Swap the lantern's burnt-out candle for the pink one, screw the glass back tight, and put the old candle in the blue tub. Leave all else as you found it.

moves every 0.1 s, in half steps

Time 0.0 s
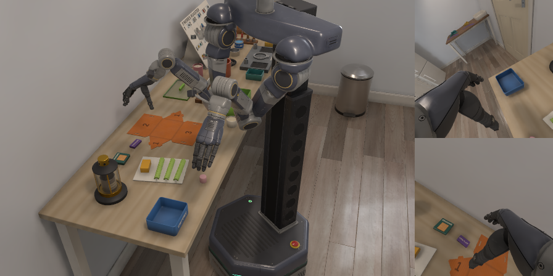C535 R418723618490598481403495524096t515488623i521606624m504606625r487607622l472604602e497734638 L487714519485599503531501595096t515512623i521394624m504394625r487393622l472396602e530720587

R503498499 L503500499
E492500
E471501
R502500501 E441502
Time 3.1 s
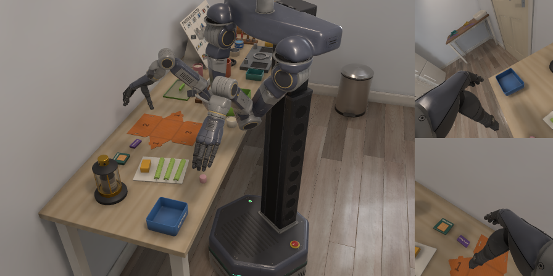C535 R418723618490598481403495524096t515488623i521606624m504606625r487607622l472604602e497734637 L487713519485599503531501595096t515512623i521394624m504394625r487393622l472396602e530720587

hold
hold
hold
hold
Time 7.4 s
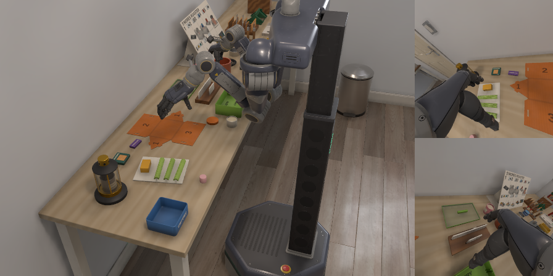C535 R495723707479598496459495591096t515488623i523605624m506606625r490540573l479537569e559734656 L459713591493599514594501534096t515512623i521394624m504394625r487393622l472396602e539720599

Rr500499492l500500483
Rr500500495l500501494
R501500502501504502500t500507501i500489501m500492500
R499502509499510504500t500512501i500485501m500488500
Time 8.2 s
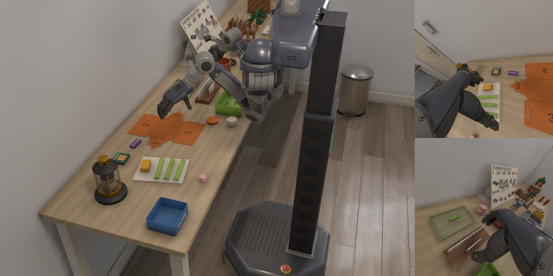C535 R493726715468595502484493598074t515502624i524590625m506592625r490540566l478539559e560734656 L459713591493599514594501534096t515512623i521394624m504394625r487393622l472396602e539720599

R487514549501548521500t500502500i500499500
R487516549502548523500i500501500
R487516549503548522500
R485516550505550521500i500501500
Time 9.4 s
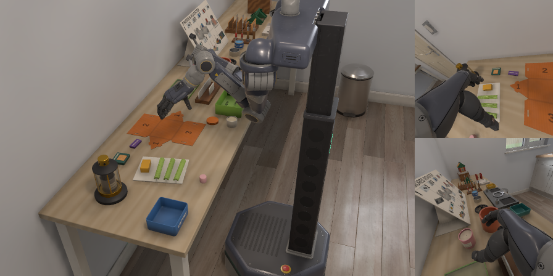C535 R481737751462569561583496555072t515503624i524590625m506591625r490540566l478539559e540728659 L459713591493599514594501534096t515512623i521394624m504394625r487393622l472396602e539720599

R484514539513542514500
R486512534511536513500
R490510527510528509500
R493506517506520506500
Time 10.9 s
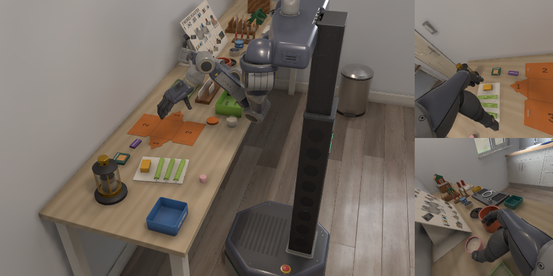C535 R478739759477560576596500529072t515503624i524590625m506591625r490540566l478539559e526718666 L459713591493599514594501534096t515512623i521394624m504394625r487393622l472396602e539720599

R496522508
R493536515
R490546520
R489548523
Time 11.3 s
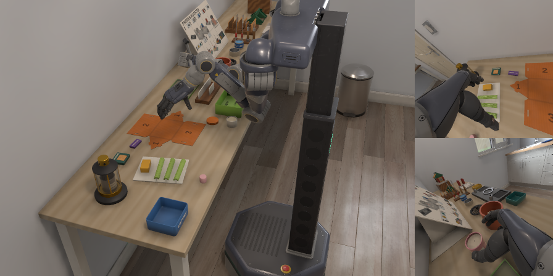C535 R477747763477560576596500529072t515503624i524590625m506591625r490540566l478539559e524716670 L459713591493599514594501534096t515512623i521394624m504394625r487393622l472396602e539720599

R488544525
R490532527
R493522523t500504500i500496500m500496500
R496514518t500512500i500488500m500488500
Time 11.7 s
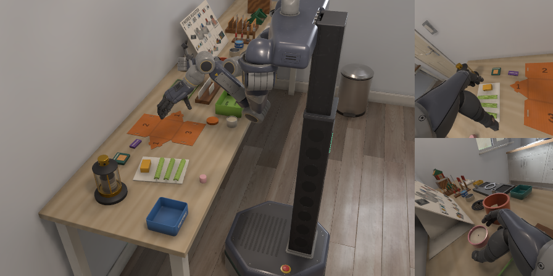C535 R474755769477560576596500529070t515504624i524589625m506590625r490540566l478539559e520711677 L459713591493599514594501534096t515512623i521394624m504394625r487393622l472396602e539720599

R498508511t500512500i500488500m500488500
R499502504t500511500i500488500m500488500
Rt499500500i500499500m500499500
Rt501516498i499494499m500494498r500501498l501500499
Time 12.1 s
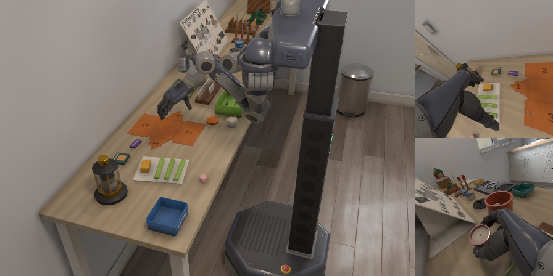C535 R473757771477560576596500529052t515512625i524579626m506579626r490540566l478539559e519708680 L459713591493599514594501534096t515512623i521394624m504394625r487393622l472396602e539720599

R501500497t502534492i498486497m500486495r500500497l501501497
Rt504545485i498478495m499479493r500500497
Rr500500497l501500497
Rt504545484i498476495m499477493r500500497l500500498
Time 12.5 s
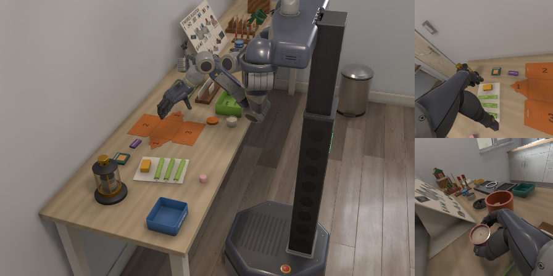C535 R473757771477560576596500529048t516515624i524579625m506578625r490540563l479540556e519708680 L459713591493599514594501534096t515512623i521394624m504394625r487393622l472396602e539720599

Rt503545484m500477493r500500497l500500498
Rr500500497l500501498
Rt503543485m500478493l500501498
R504496499t502540487i497478495m499479494r500501497l500501498
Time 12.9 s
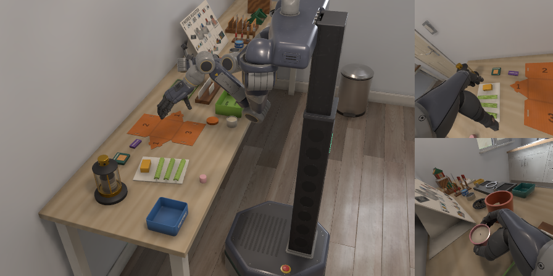C535 R473757771477560576596500529048t516515624i524579625m506578625r490540559l479540553e519708680 L459713591493599514594501534096t515512623i521394624m504394625r487393622l472396602e539720599

R503484497t502538488i498479496m499480495l500501498 L501496497
R501470497503500501500t502537489i498480496m500481495 L501494497
R499448498m500481495r499501499l500501499 L501490497
R501434496t503536490i498481497 L501488497
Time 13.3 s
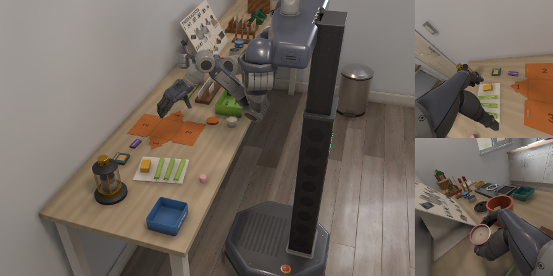C535 R473750771476560577596500529048t514515624i524579625m506579625r490541557l478542551e520710678 L459712591493599514594501534096t515512623i521394624m504394625r487393622l472396602e539719600

R500420487500494500500t503535491r500501499 L503486497
R498416475500488500500m500482495r500502499 L503484497
R494436451500478500500 L501482497
R489464432502468499500t504534491i498483497e539546442 L501482497
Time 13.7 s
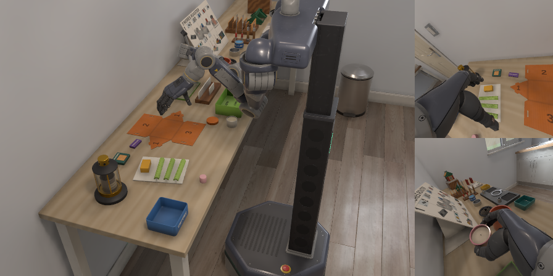C535 R472736763467561572591500541049t514515624i524578626m507578625r490543556l478542551e524716670 L459709591493599514594501534096t515512623i521394624m504394625r487393622l472396602e537717603

R486484422502464499500 L501484496
R486492422503464501500t505535490i498482496 L501484497
R486496424501464502500t505537489i498481496m499481494 L501486497
R485496425500462500500 L501488497
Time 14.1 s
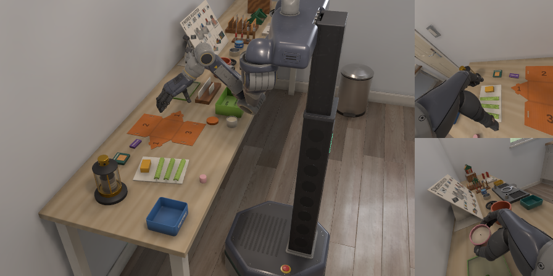C535 R468735748450560563578500562048t515515624i524578626m507578625r490543556l478542551e536726659 L459706591493599514594501534096t515512623i521394624m504394625r487393622l472396602e535714606

R485496425500462500500t505539488i498480496 L502490499
R486498424501464502500 L502492499
R485498425500464500500 L503492497
R484498423500462500500 L503494497
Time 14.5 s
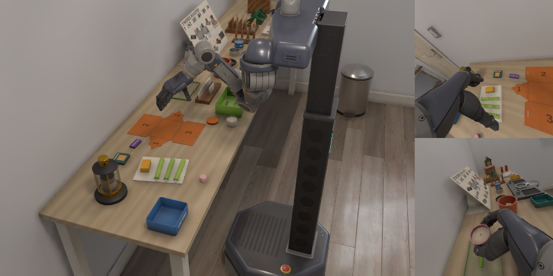C535 R463734729433560544555500584048t515515624i524578626m506578625r490543556l478542551e549731655 L459704591493599514594501534096t515512623i521394624m504394625r487393622l472396602e534713608

R485498425500462500500
R485498427500464500500
R483498426501464502500
R483498426501462502500
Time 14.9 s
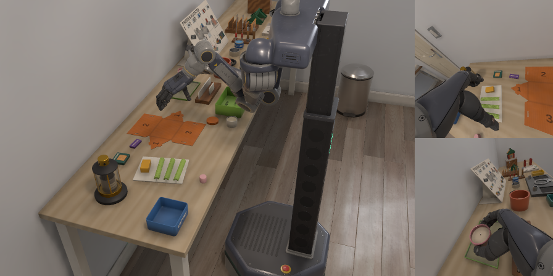C535 R459735712423560523529500596048t515515624i524578626m506578625r490543556l478542551e559733653 L459704591493599514594501534096t515512623i521394624m504394625r487393622l472396602e533713608

R483498426500462500500
R483498427500464500500t504538489
R483496427500464500500
R485496431500466500500
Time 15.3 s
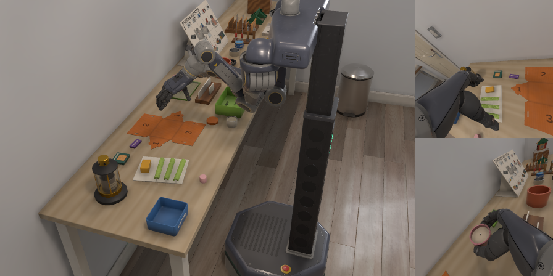C535 R455734695420560501502500600048t515515624i524578626m506578625r490543556l478542551e566734653 L459704591493599514594501534096t515512623i521394624m504394625r487393622l472396602e533713608

R486498441500470500500
R490498453500476500500
R493498467500482500500
R496498476501488502500
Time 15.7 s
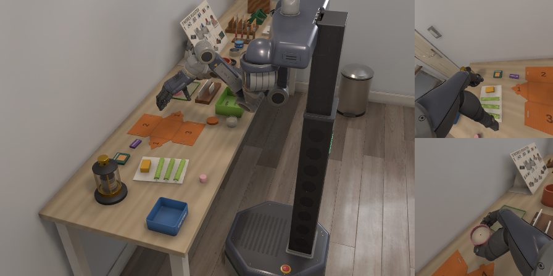C535 R452735686421560488485500599048t515515624i524578626m506578625r490543556l478542551e569734654 L459704591493599514594501534096t515512623i521394624m504394625r487393622l472396602e533713608

Rt504537489i498481496m499482495
R502498495500498500500
hold
hold
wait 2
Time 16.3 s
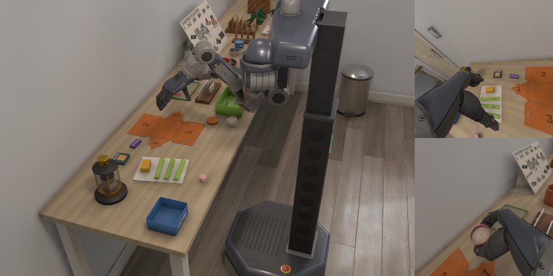C535 R452735685421560487483500599048t515515624i524578626m505578625r490543556l478542551e569734654 L459704591493599514594501534096t515512623i521394624m504394625r487393622l472396602e533713608

hold
R503498501 L503498497
hold
R502498499
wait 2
L502498499
L497494503501504502500
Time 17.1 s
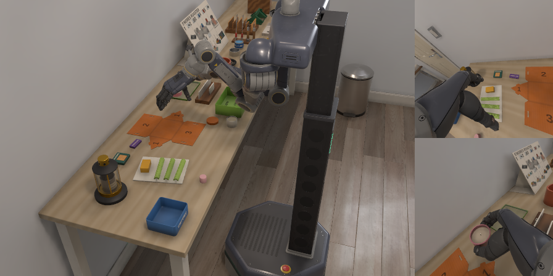C535 R452735685421560487483500599048t515515624i524578626m505578625r490543556l478542551e569734654 L459703591493599514594501534096t515512623i521394624m504394625r487393622l472396602e533713608

L489488512501510504500
L483482523503514508500e482496502
L475474532501520510500e475498500
L469464540501528515500e466496499
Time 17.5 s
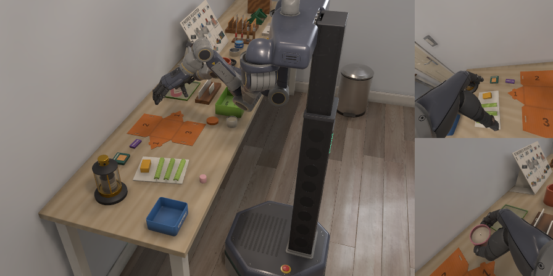C535 R452735685421560487483500599048t515515624i524578626m505578625r490543556l478542551e569734654 L455700596490598516597506524096t515512623i521394624m504394625r487393622l472396602e530712609

L466456548502534518500e460494499
L463448553501538521500e453494497
L462438560498542524500e447490495
L460432562495546529500e442490491
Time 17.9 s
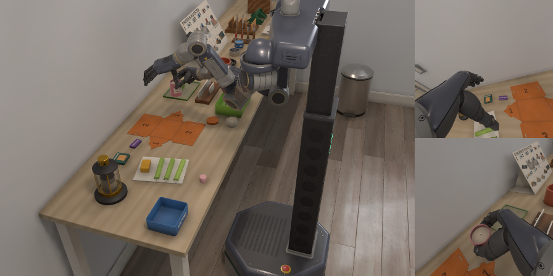C535 R452735685421560487483500599048t515515624i524578626m505578625r490543556l478542551e569734654 L446688608480596519598521495096t515512623i521394624m504394625r487393622l472396602e519710608

L463430564492548532500e435490484
L469426564488552534500e429488478
L475428564485554535500e426486471
L480434560481556536500e426486462
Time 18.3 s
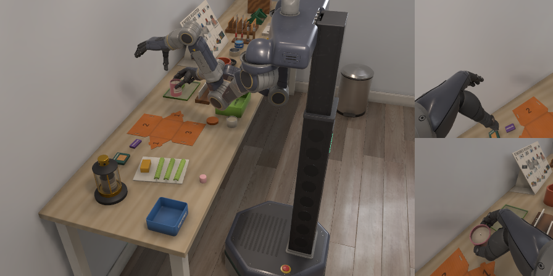C535 R452735685421560487483500599048t515515624i524578626m505578625r490543556l478542551e569734654 L438672623465591521580541457096t515512623i521394624m504394625r487393622l472396602e504707604

L484444556476556536500e425486454
L488456551472556535500e424484446
L491474541469556532500e428484438
Rt503538489m501482495 L492490532467554528500e431482431
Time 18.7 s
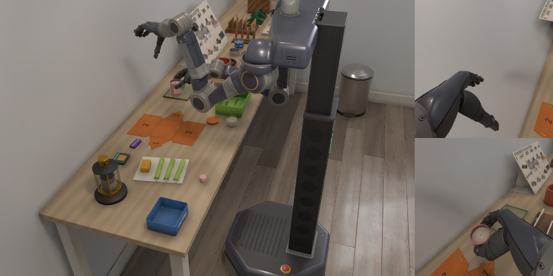C535 R452735685421560487483500599048t515515624i524578626m505578625r490543556l478542551e569734654 L434663634451585519543543420096t515512623i521394624m504394625r487393622l472396602e488703593

L493508523465552523500e437480422
L493524511465550516500e443480416
L490538497466548512500e450478411
L488550483468544505500e458478409
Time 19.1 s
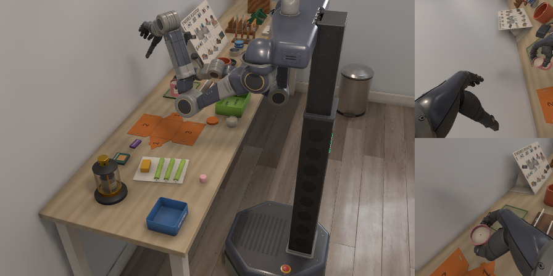C535 R452735685421560487483500599048t515515624i524578626m507578625r490543556l478542551e569734654 L432668637446582516504521402096t515512623i521394624m504394625r487393622l472396602e475698575

Rt504536490i497481496 L488556470472540497500e466478408
L488560460474536492500e475478409
L487560451478532491500e482478411
L487560445483526487500e489478415
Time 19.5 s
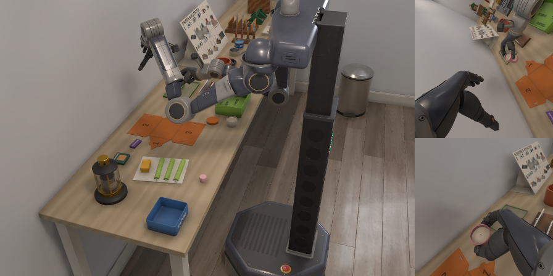C535 R452735685421560487483500599048t515515624i524578625m507578625r490543556l478542551e569734654 L429681629453587512477501403096t515512623i521394624m504394625r487393622l472396602e469693555

Rt504537489 L490556440486520484500e495478419
L492550439490516482500e500480428
L494544441494512483500e504482437
L496538444497510484500e506484445
